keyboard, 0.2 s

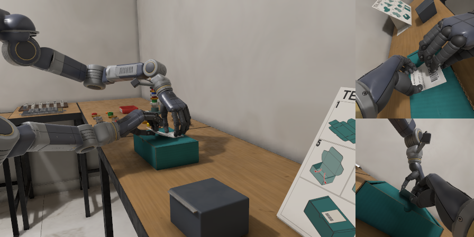R -90 234 991, 71 53 47, 44 -85 30, 0, tips 15 39 124, 20 54 124, 4 53 123, -13 73 122, -27 76 109. L -27 247 1022, 0 100 0, -61 0 80, 44, tips 15 -17 125, 21 -76 125, 4 -75 125, -13 -77 122, -28 -79 110. Base. Camera 1095, -1 20 98, 100 3 0

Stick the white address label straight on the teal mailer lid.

R> z12 thumb 0 -7 -1 index 0 7 0 middle 0 7 0 ring 0 6 0 little 0 5 0 L> z3 middle 0 -1 1
